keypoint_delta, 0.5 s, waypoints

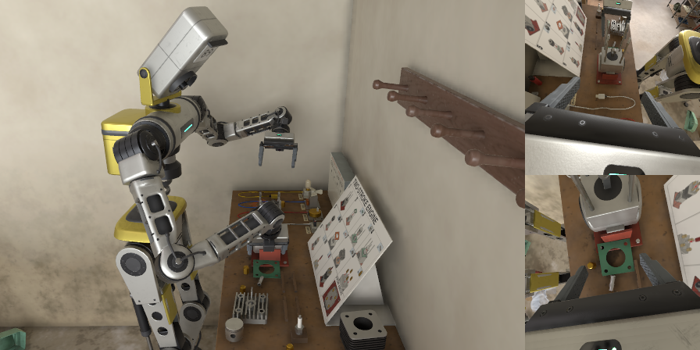R 17 736 1169, -4 86 52, 100 1 6, 93. L 56 579 1510, -12 64 -76, -99 0 16, 110. Base. Camera 830, 0 38 92, 100 -1 0

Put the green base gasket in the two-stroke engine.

R505560451498426577498437568 L500500500 B500500500
